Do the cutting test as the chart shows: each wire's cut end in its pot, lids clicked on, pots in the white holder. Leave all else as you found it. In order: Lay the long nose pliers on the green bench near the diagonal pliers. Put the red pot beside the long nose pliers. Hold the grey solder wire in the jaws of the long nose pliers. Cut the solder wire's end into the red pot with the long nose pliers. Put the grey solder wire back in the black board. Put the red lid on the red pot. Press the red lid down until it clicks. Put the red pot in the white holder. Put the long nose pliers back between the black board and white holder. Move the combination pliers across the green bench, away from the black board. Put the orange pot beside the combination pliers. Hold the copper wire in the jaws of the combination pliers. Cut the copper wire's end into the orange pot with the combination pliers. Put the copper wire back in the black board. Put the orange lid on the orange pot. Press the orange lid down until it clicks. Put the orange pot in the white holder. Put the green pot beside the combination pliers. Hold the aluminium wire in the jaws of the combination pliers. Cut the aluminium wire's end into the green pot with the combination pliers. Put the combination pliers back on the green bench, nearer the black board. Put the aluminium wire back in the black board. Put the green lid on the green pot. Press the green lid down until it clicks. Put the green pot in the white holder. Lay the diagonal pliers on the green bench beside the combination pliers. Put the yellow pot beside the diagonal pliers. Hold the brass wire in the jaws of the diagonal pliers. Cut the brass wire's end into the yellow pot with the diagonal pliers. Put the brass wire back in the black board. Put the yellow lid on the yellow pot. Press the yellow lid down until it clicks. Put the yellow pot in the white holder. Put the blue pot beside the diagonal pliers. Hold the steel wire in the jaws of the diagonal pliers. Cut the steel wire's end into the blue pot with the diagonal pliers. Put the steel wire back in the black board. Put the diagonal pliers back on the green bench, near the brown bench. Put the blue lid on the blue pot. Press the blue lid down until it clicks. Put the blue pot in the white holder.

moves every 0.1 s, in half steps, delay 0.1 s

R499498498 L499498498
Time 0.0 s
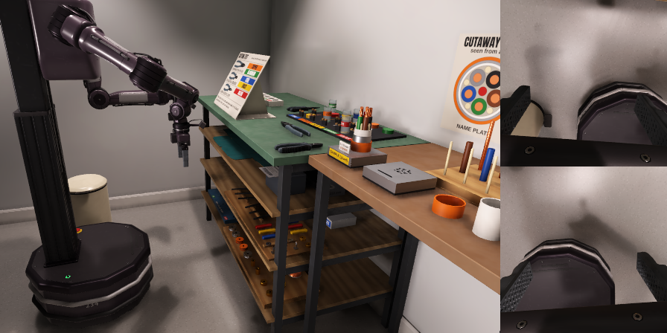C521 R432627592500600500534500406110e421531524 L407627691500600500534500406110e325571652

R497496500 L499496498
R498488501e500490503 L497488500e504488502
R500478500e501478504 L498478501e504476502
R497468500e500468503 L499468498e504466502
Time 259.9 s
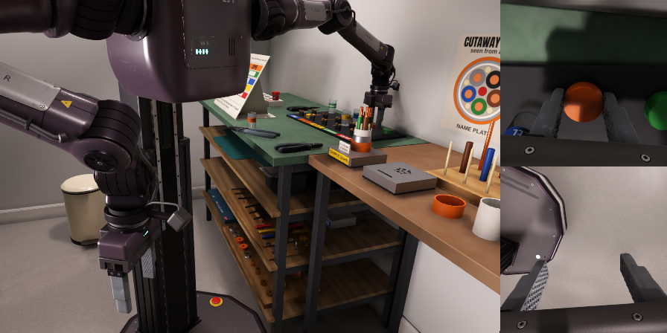C521 R454604367499600500482500402075e393499341 L625584585500600500533500405039e563486539

hold
R498500501 L494466500
R498500504499500498500 L493436501
L489440499
L480462499
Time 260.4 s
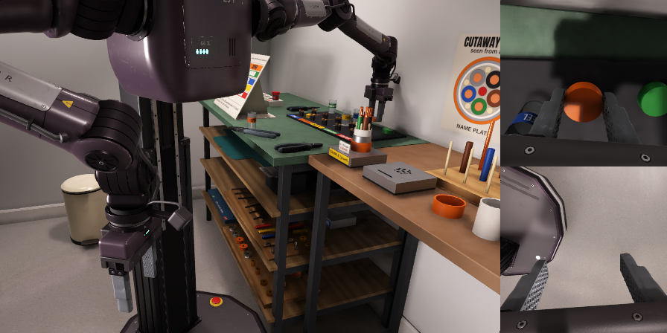C521 R454604368500600500482500402075e393499341 L624576586501600500533500405039e562483540

L477474498
R498500501 L479476500
L480474499
L479474497e484504519
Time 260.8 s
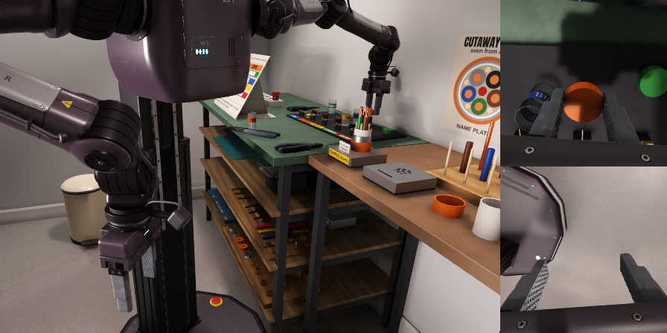C521 R454604368500600500482500402075e393499341 L621570586500600500533500405039e559481543

L478476495
L475478495
L469484498
L465490499
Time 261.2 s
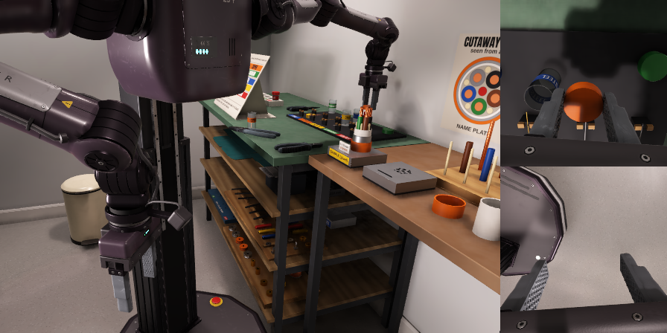C521 R454604368500600500482500402075e393499341 L616566585500600500533500405039e554479547

L463492497
L465490499
L467490499
L456490498
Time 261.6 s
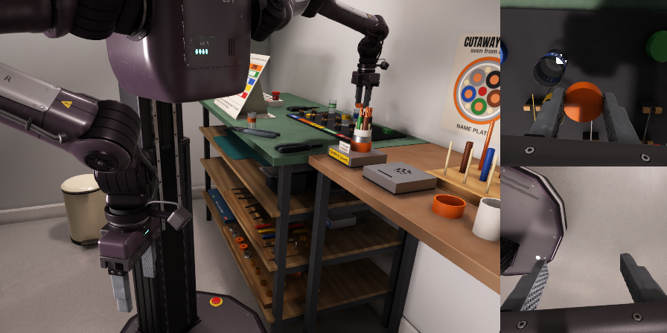C521 R454605368500600500482500402075e393499341 L609564585500600500533500405039e545473552

L426488497
L401488498
L390490497500500500500
L391492496
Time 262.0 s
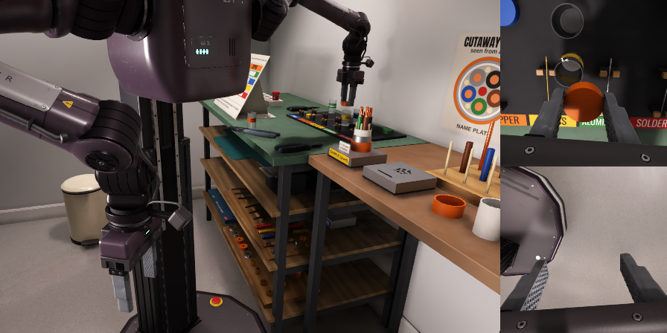C521 R454604368500600500482500402075e393499341 L592562585500600500533500406039e530465557

L394492496
L395492495
L394492496
L411494500500500500500e439458478
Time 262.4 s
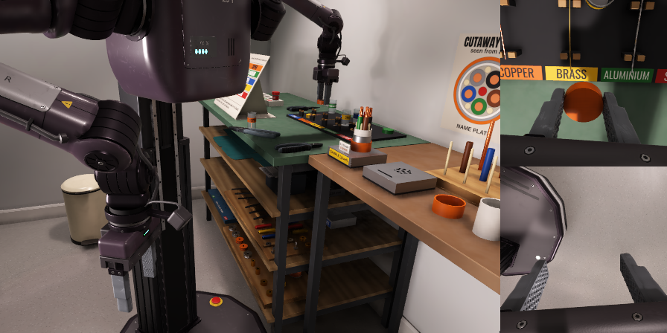C521 R454605368500600500482500402075e394500341 L569561584500600500533500405039e509458558

L449496505502500499500e506422455
L474498501e567402434
L478498493498500501500e574420436
L478496493e547456457
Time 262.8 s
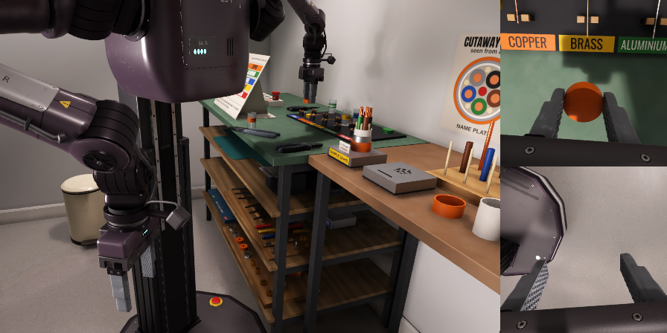C521 R454605368500600500482500402075e394500341 L557560584500600501533501405039e508443549

L479496500e525476473
L479498503e520484480
L479498500e520486480
L479496500e523486480
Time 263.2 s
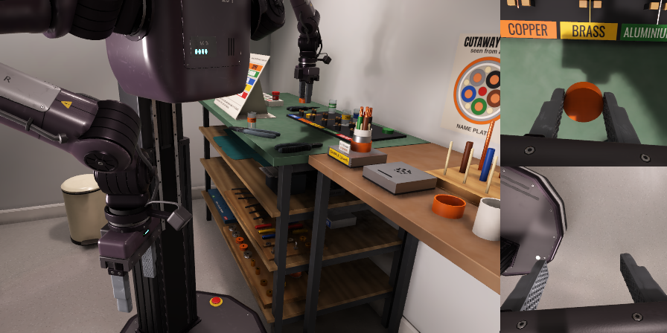C521 R454604368500600500482500402075e394500341 L553560583500600500533500406039e516435541

L482496500e521488482
L482498500e518492484
L473498499e521492482
L442496500e532486470
